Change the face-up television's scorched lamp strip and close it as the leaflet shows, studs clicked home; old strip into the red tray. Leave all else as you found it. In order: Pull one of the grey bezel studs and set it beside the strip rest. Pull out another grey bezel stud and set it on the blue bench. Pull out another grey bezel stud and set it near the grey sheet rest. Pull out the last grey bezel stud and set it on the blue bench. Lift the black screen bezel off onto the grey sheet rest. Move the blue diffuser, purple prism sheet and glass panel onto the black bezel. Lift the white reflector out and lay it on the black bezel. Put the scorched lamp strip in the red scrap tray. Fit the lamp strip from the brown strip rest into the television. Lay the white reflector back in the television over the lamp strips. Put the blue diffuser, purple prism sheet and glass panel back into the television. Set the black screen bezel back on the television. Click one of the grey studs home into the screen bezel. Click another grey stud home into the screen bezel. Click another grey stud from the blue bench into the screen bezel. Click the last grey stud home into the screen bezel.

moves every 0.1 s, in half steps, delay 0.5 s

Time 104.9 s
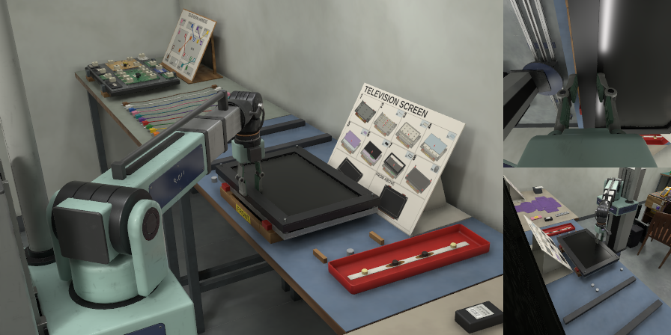C524 R485684644499600500590501544032e476627621

hold
R499496501
R497474503
R493452513500500500488
R477450545
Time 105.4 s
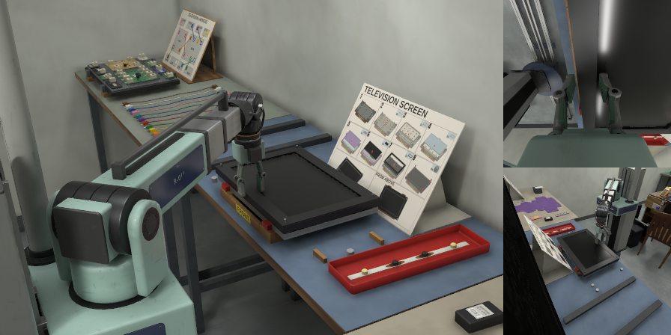C524 R485684644499600500590501544048e476627621

R462464581
R445482612
R438492627
R434498634
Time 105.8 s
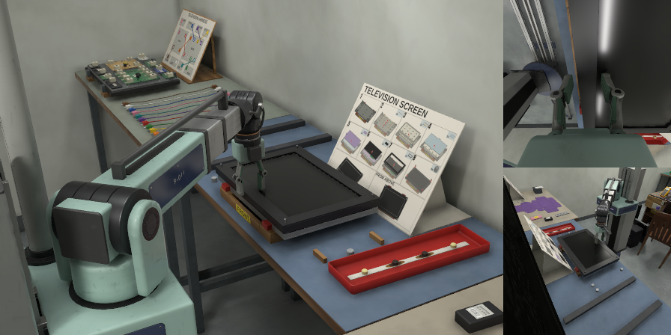C524 R485681644499600500590501544049e476625621

R434500637501500499500
R434500637
R434500637
R432500636
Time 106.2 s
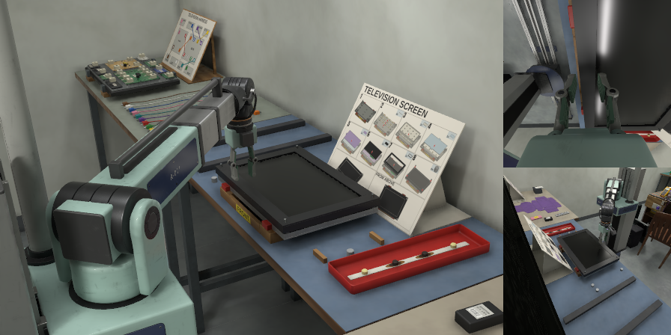C524 R478677658500600500590501544036e471621635

R435504633
R444516616
R452534593
R470558561
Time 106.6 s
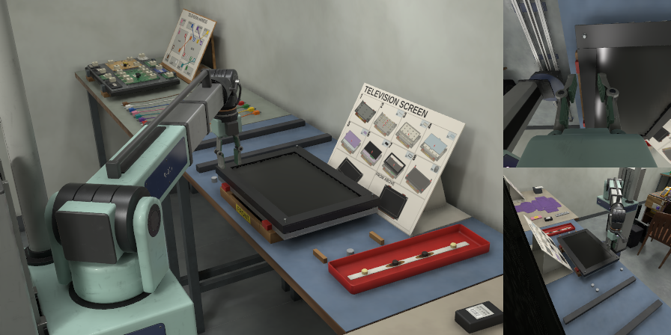C524 R468677679500600500590500544037e462621655

R483576534
R493580516
R499572504
R499550501
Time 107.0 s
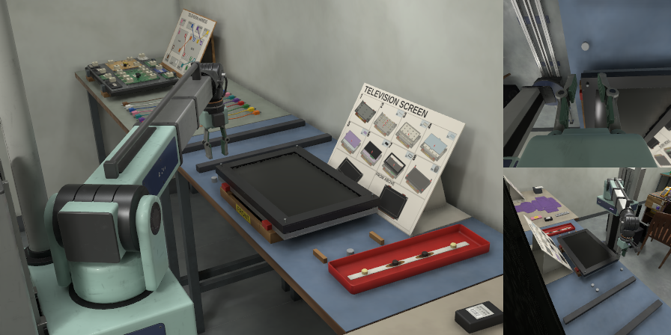C524 R458679698500600500590500544036e454622673

hold
hold
hold
hold
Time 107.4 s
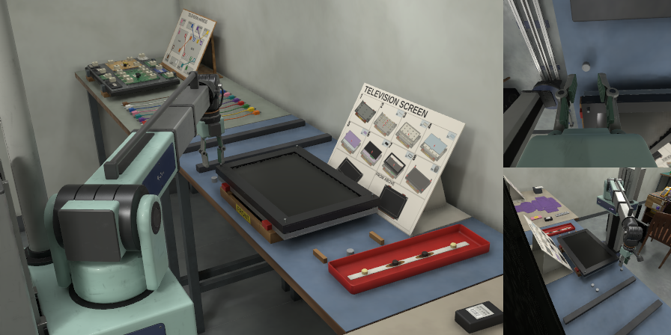C524 R456690702500600500590500544037e453632677

hold
R499522499500502500500
R499540499
R499548499
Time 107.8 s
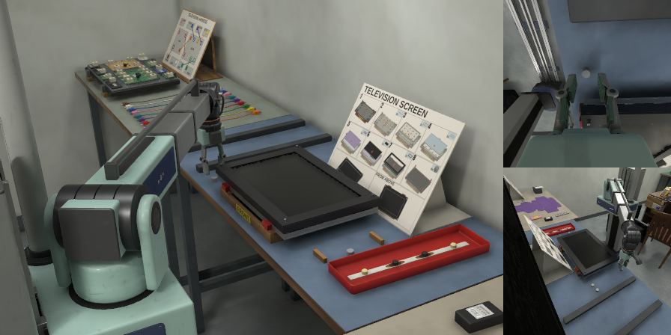C524 R456693702500600500590500544037e453635677

R499540499
R499524499
hold
R500506500
hold
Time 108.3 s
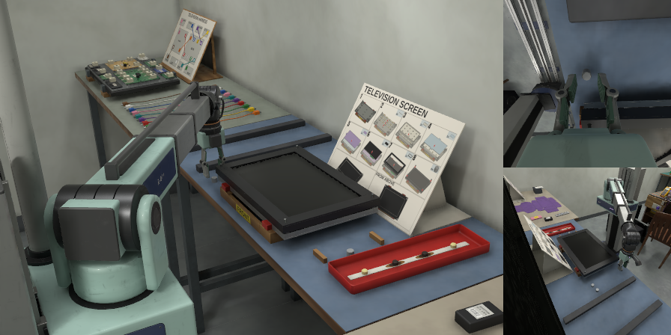C524 R456698702500600500590500544036e452639677

R500500500499500499464
R500500500
hold
hold
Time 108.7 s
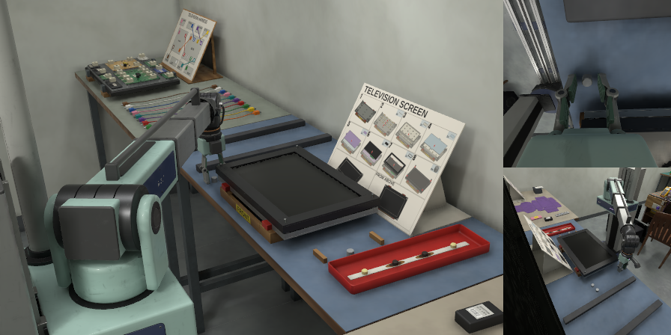C524 R456701702500600500590500544037e452642677

hold
hold
hold
hold
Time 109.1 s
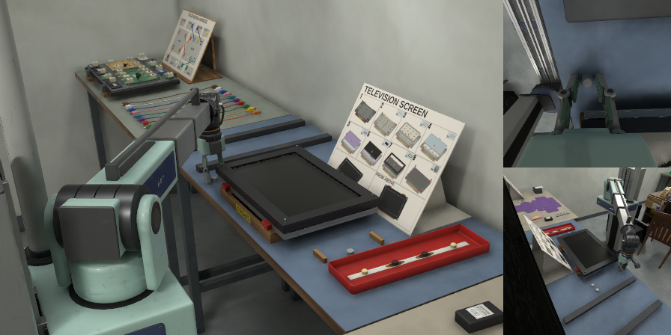C524 R456701702501600500590499544017e452642677

R500476500
R500448500
R500410500
R501386499
R506380489
R514390475
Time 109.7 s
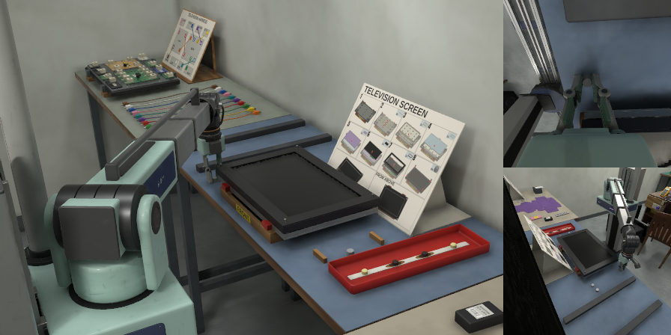C524 R456700702501600500590499544017e452641677

R530422442
R542458418
R540496421
R530518442
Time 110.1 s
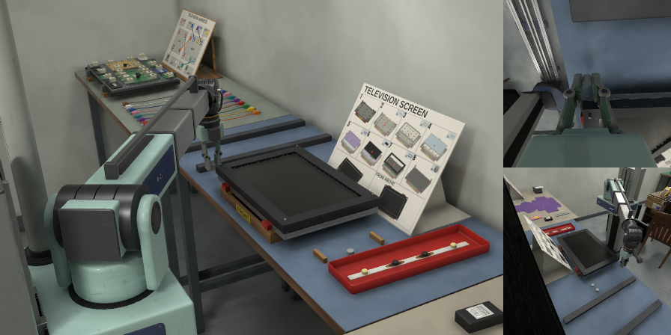C524 R456685701501600500590499544017e452628677

R516524470
hold
hold
hold
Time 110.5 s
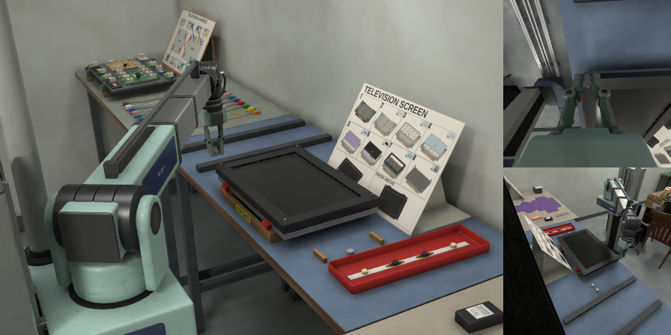C524 R461676692501600500590499544017e457620667

hold
R500504500
R500508500
R500512500
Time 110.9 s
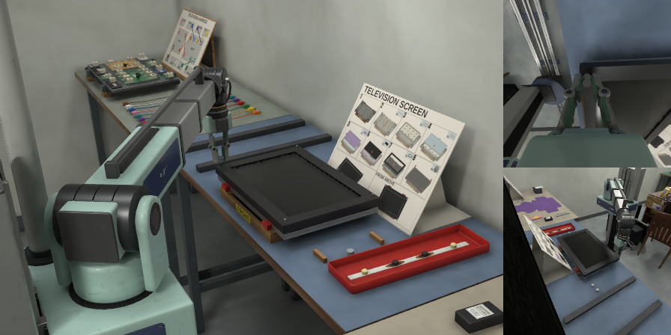C524 R463679688501600500590499544017e458623664

R500514500
R500514500
R500512500
R500510500
R500510500
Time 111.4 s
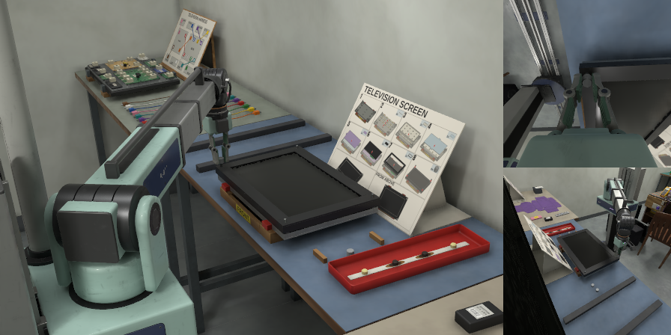C524 R463680688501600500590499544017e458623664

R500514500
R500518500
R500524500
R500532500
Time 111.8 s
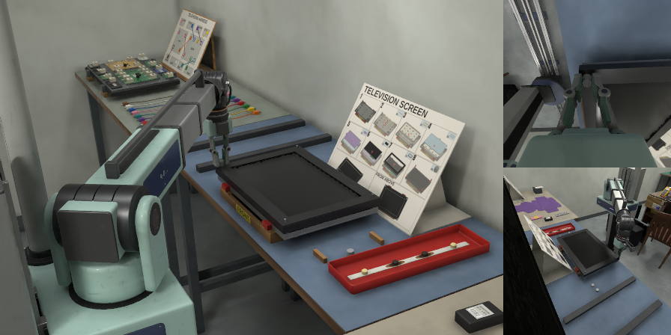C524 R463682688501600500590499544017e458625664

R500532500499500501500
R500530500
R500518500
R500508500
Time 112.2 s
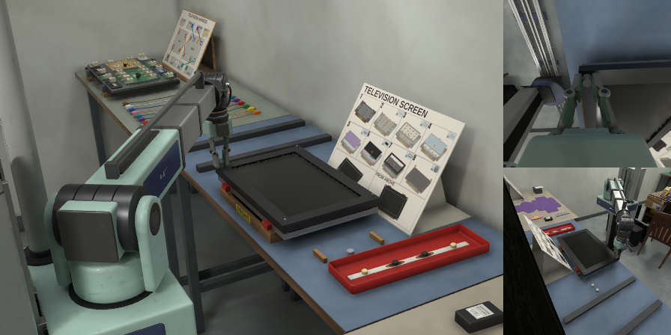C524 R463682688501600500590499544017e458626664

R500500500
R500494500
hold
hold
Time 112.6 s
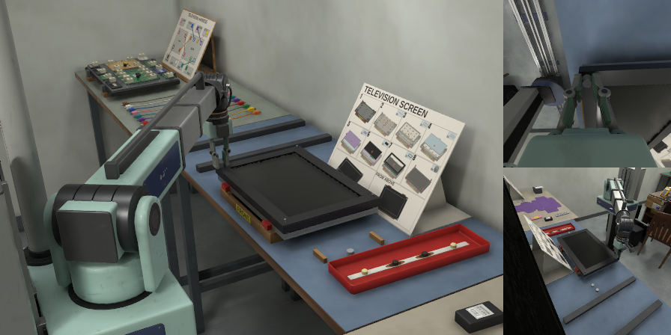C524 R463683688500600500590499544017e458626664

hold
R500500500
hold
hold
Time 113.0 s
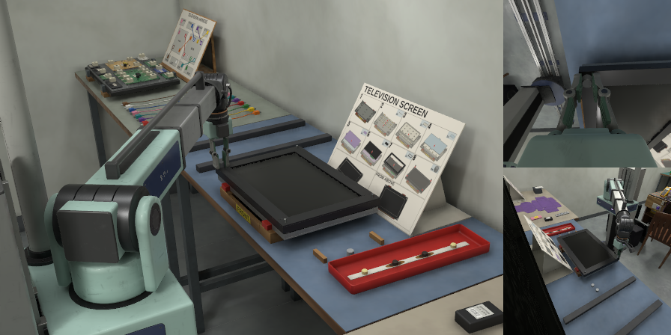C524 R463683688500600500590500544017e458626663

hold
R500500500500500500519
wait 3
R500498500
R506480506
R513458516
R535454541
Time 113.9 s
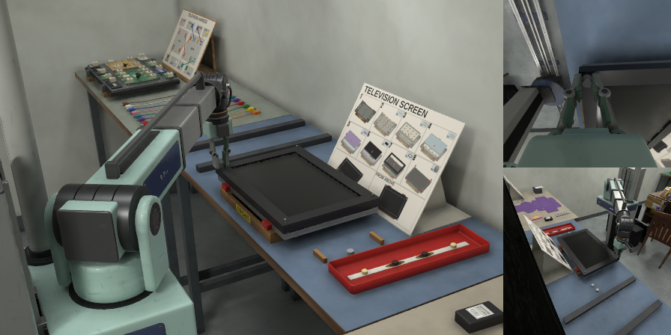C524 R463683688500600500590500544032e458626663

R559468571
R581484595
R592496606
R595500609
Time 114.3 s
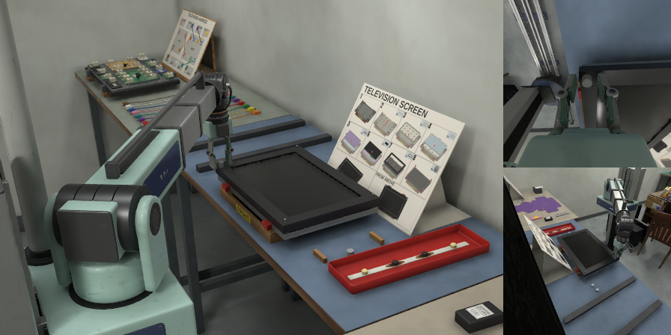C524 R463682688500600500590500544036e459624664

R593500610
R595500612
R595500612
R593502610
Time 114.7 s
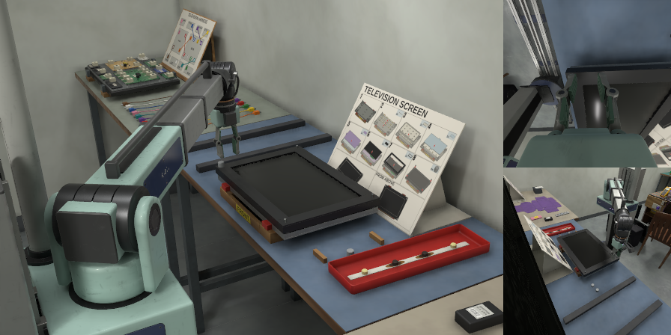C524 R472677699500600500590500543036e468620676

R592504606
R579516593
R564532575
R542556548
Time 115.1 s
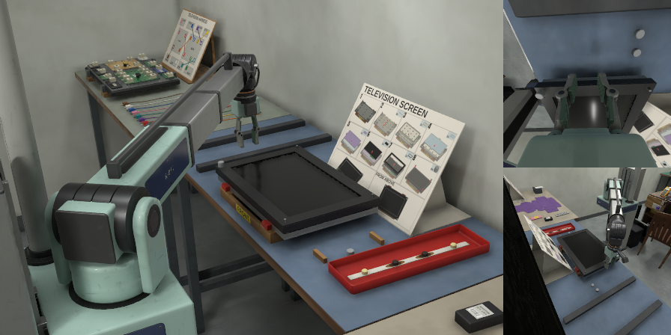C524 R486677716500600500590500544036e481620694

R524574527
R508580511
R503574503
R501552501
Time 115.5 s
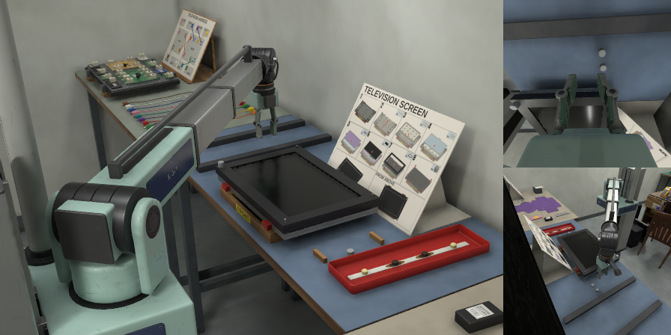C524 R499678731500600500590500544036e493622709

R500530500
hold
hold
hold
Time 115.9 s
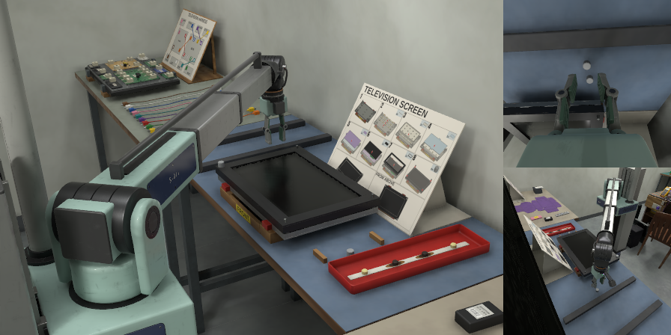C524 R503688736500600500590500544036e496632713

R497522500501500501500
R496540499
R496548499
R497540500
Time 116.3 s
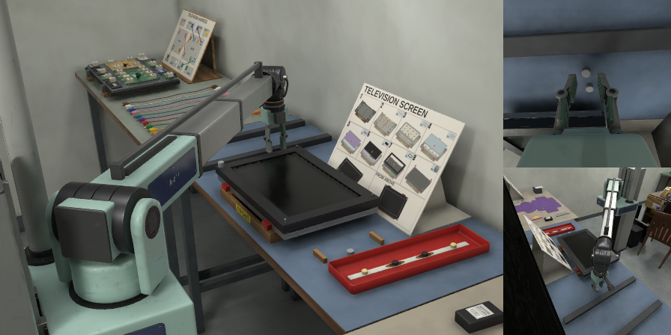C524 R503693736500600500590500544036e496635713

R500526500500498500500
hold
hold
hold
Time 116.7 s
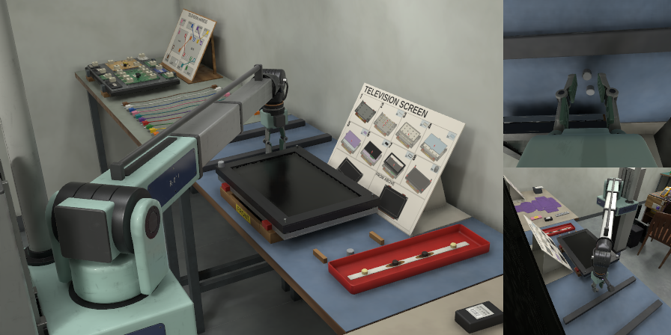C524 R503698736500600500590500544036e495639712

R500500500500500500464
hold
hold
hold
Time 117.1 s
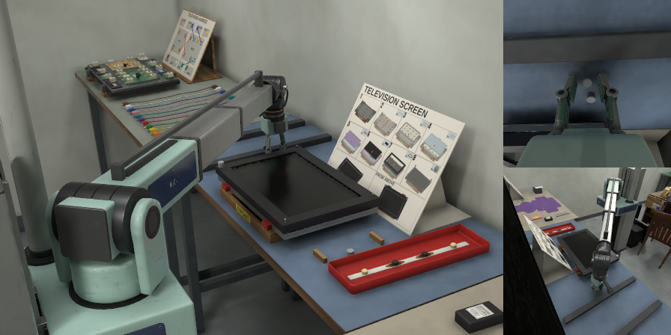C524 R503701736500600500590500544036e495642712

hold
hold
hold
hold
R500474500
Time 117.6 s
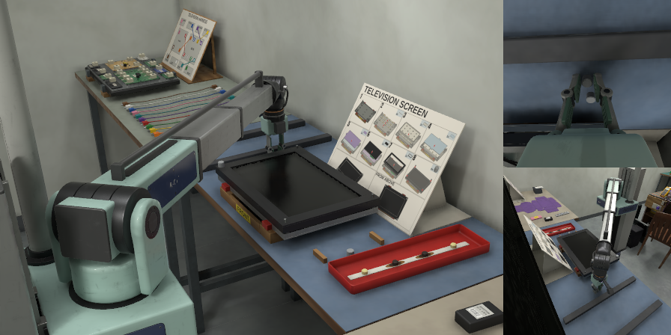C524 R503701736500600500590500544017e495642712

R500448500
R500410500
R500388497
R507380490
R518388476
R540422449
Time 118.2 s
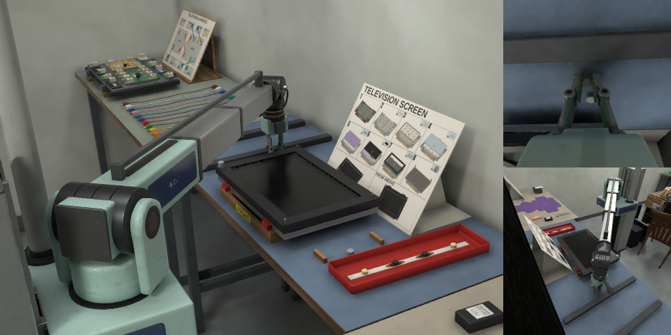C524 R503700736500600500590500544017e495640712

R559456421
R576484401
R579498395
R564512417
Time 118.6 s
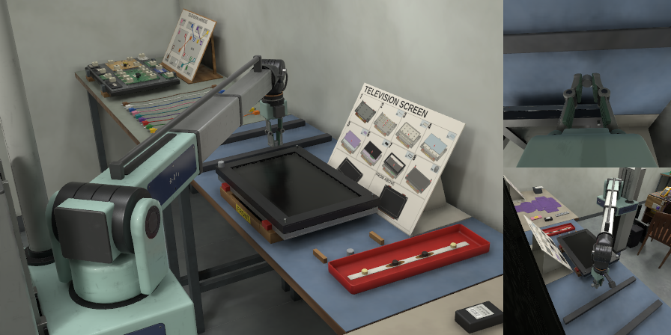C524 R503683736500600500590500544017e496624711

R541524445
R521524473
hold
hold
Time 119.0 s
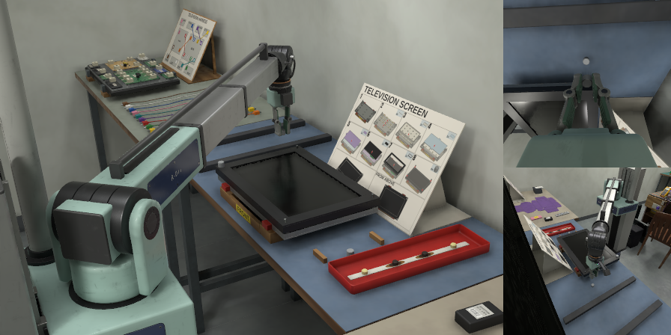C524 R512676724500600501590500544017e505620699

hold
hold
R500504500
R500508500
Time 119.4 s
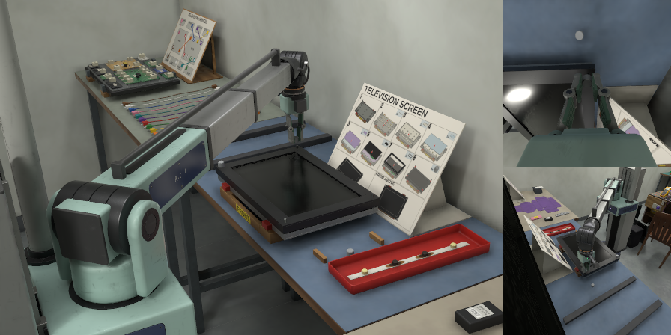C524 R519679716500600500590500544017e509622692

R500514500
R500516500
R500516500
R500512500
R500510500
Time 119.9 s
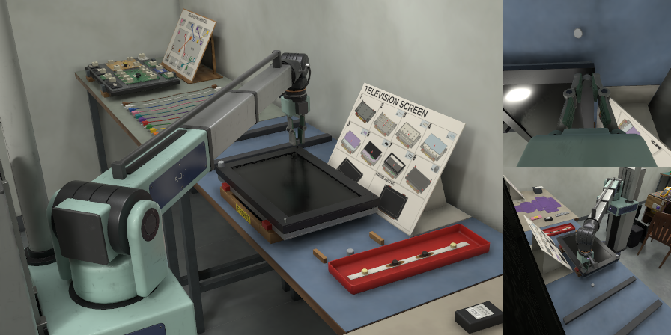C524 R519679715500600500590500544017e510623692

R500510500
R500514500
R500520500
R500528500
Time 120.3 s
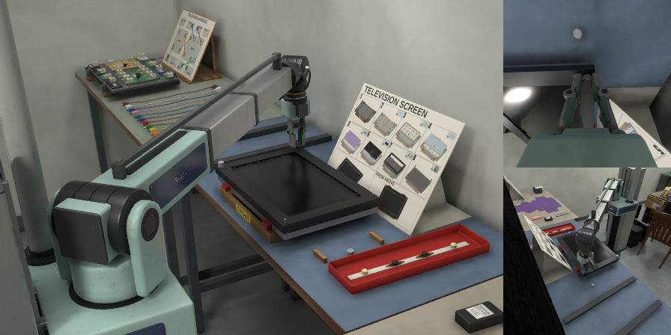C524 R519681715500600500590500544017e510625692

R500538500
hold
R500536500
R500522500
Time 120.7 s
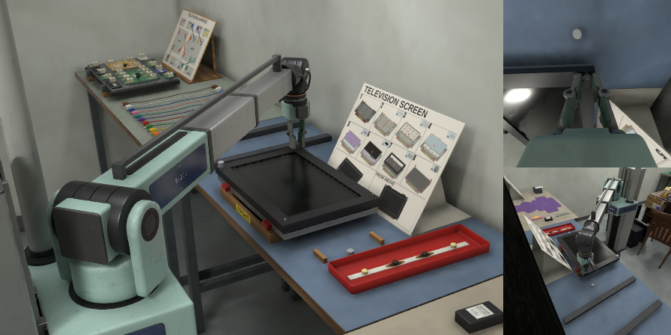C524 R519682715500600501590500544017e510626692

R500512500
R500502500
R500496500
hold
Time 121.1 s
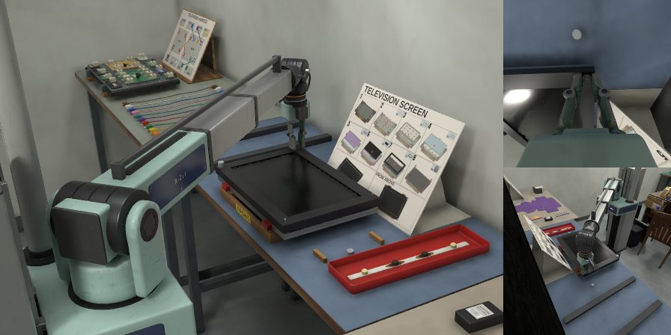C524 R519683715500600501590499544017e510627692

hold
hold
hold
R500494500499500501519
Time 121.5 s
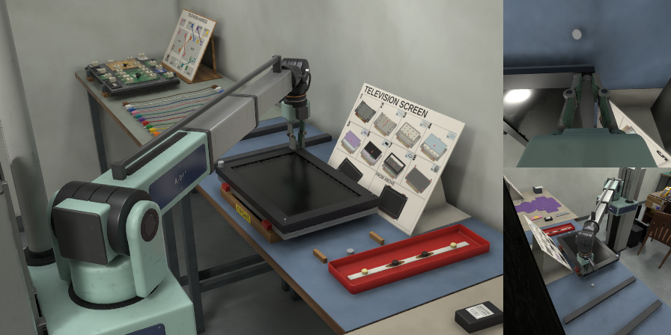C524 R519683715500600501590500544017e510626692

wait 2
R499498499500500500500
hold
R497488503
R492466508
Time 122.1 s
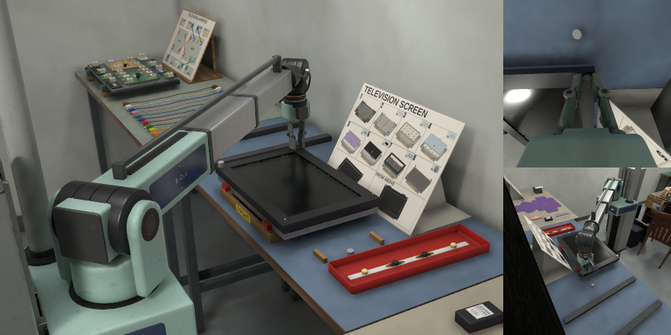C524 R519683715500600500590500544018e510626692

R475460531
R452470557
R442496569
R445524567
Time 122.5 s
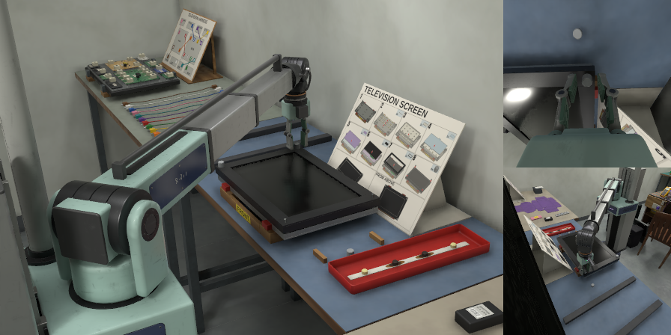C524 R519682715500600500590500544036e510625692

R460550548
R479572527
R490578513500502500500
R496574504
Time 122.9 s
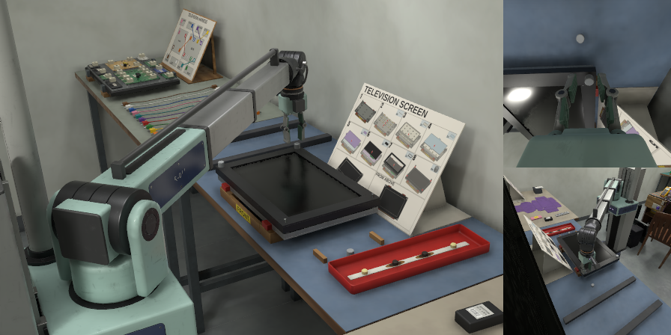C524 R515677720500600500590500544036e505621698

R499554501
R500534500
hold
hold
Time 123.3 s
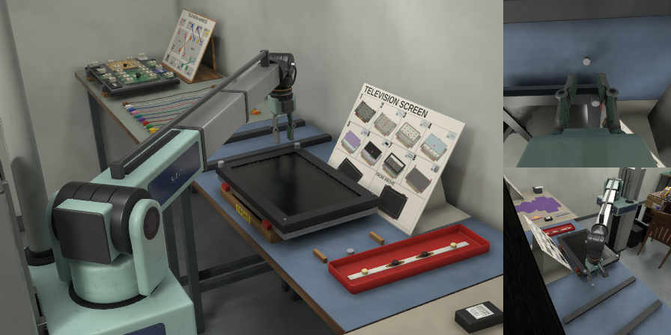C524 R509684727500600500590500544036e501629704

hold
R500504500
R500522500
R499540501500498500500
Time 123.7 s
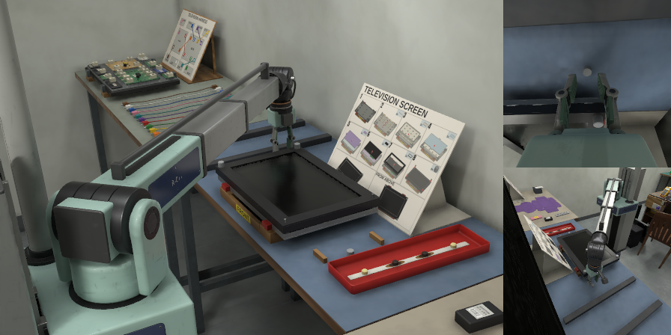C524 R509693728500600500590500543036e500635704

R499546501
R499540501
R500526500
hold
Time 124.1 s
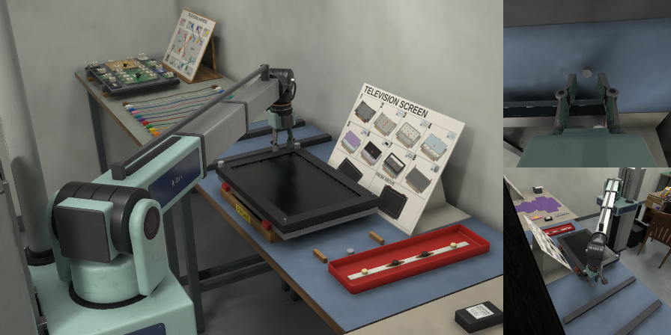C524 R509694728500600500590500543036e500636704

hold
hold
R500500500500500500464
hold
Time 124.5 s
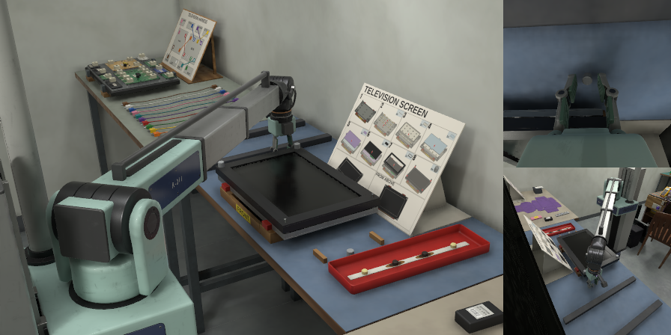C524 R508700728500600500590500544036e500641704

hold
hold
hold
hold
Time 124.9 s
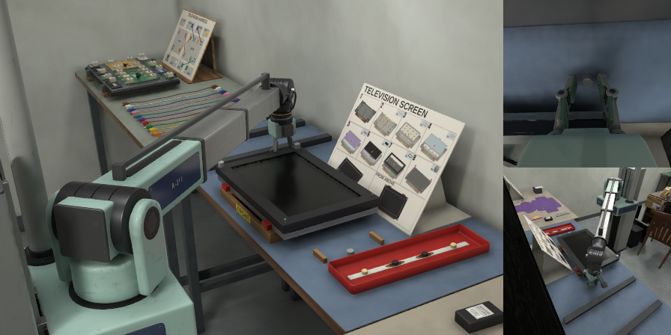C524 R509701728500600500590500544035e500642704

hold
hold
R500472500
R500442500
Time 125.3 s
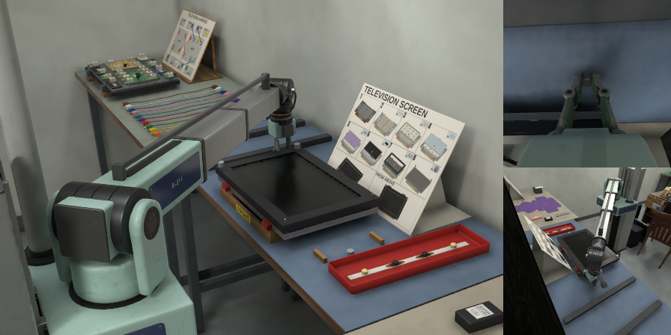C524 R509701728500600500590500544017e500642704

R500400500
R501378496
R511378480
R521396456
R540432424
R554464395
R565486376
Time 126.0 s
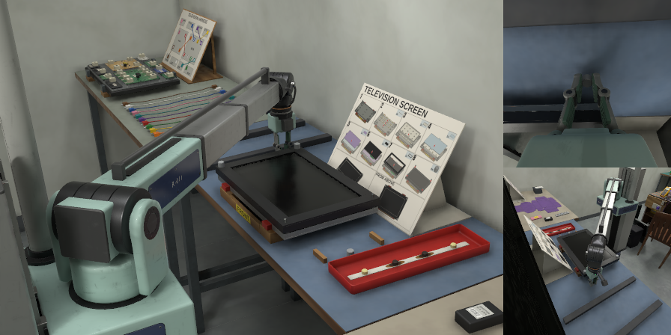C524 R509692728500600500590500544017e500632704

R569496366
R571500361
R571500361
R573500361
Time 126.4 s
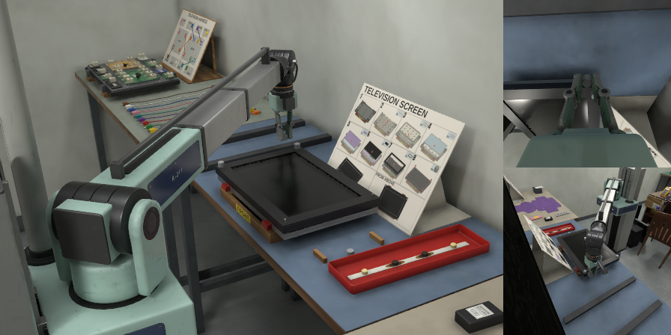C524 R512677721500600500590500544017e504620696

R572500363
R572500363
R571500361
R571500361
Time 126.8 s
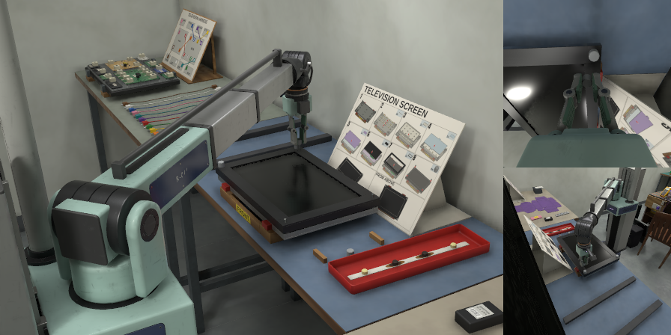C524 R523676701500600500590500544017e514619676

R571500361
R571500361
R572500363
R572500363
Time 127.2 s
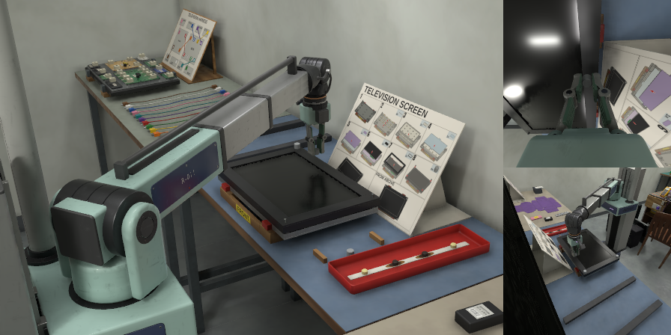C524 R534675680500600500590500544017e523619656

R572500363
R569500363
R566502368
R552514397
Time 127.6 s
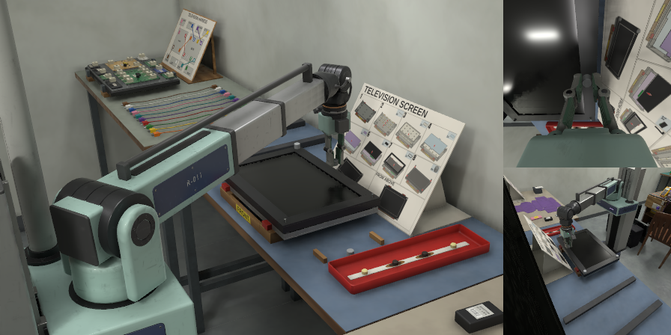C524 R545675659500600500590500544017e532620636

R537526429
R520526463
hold
hold
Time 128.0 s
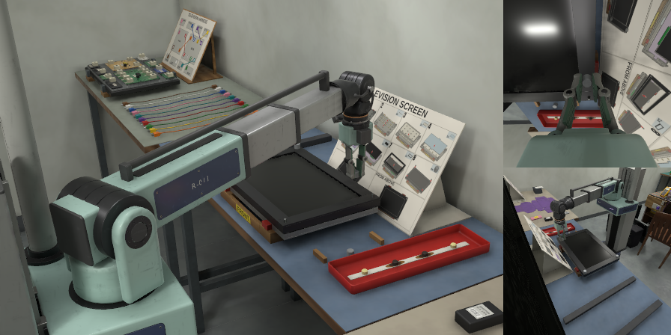C524 R556675638499600500590500544017e541620617

hold
hold
R499502501
R499506501
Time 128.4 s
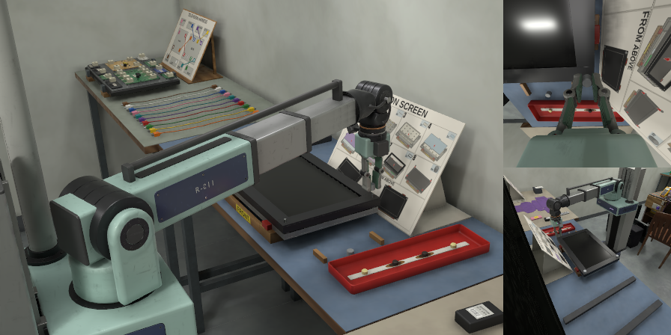C524 R562679627500600500590500544017e544623610

R499512501
R500514500
R500514500
R500512500
R500510500
